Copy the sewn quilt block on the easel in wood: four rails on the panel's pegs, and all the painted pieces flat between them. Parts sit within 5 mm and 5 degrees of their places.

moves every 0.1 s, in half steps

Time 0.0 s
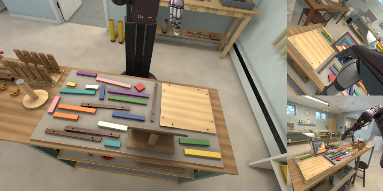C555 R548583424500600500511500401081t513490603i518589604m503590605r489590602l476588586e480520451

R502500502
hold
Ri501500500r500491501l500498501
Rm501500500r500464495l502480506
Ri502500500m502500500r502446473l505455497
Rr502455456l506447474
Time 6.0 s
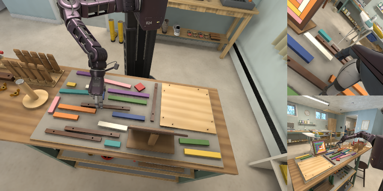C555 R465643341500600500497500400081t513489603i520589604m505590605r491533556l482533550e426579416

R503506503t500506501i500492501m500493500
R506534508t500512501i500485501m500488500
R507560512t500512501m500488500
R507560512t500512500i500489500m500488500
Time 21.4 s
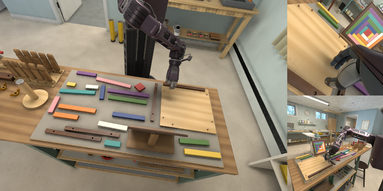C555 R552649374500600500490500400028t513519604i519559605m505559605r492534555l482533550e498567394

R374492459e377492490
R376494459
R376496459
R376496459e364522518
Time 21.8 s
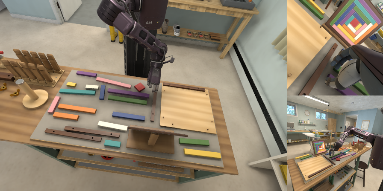C555 R527648366500600500490500400028t513519604i519559605m505559605r492534555l482533550e473566393

R376496459e359536529
R375498457e362546540
R375498457e372552551
R375498457e385550558
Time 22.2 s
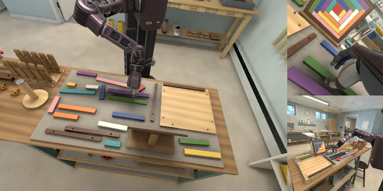C555 R503647357500600501490501400028t513519604i519559605m505559605r492534555l482533550e446574400

R374498459
R376498459e419528560
R376498459e432526557
R375498457e443520554
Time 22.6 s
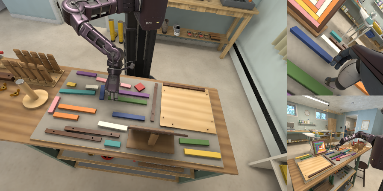C555 R478647349500600501490501400028t513519604i519559605m505559605r492534555l482533550e430581412

R375498457e458510545
R377500457e469508536
R377500457e479506526
R375502457e488506516
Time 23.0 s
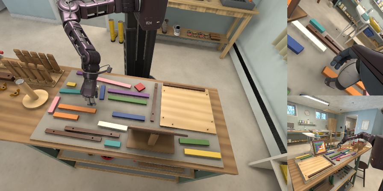C555 R453647340500600501490501401028t513519604i519559605m505559605r492534555l482533550e423583419

R377504457e497506503
R380508460e506508491
R392510463e515510481
R411510470498498501500e520514476
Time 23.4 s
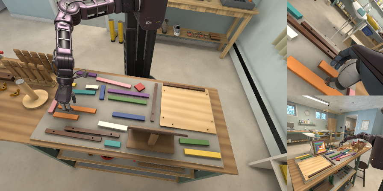C555 R429649332500600501490501401028t513519604i519559605m505559605r492534555l482533550e424584418

R438506476
R462504487
R484500496
hold
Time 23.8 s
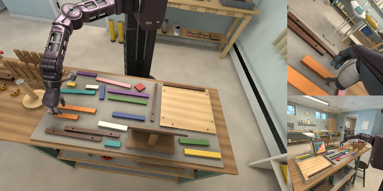C555 R419650328500600500491500400028t513519604i519559605m505559605r492534555l482533550e427586415

hold
hold
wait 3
R503500503
hold
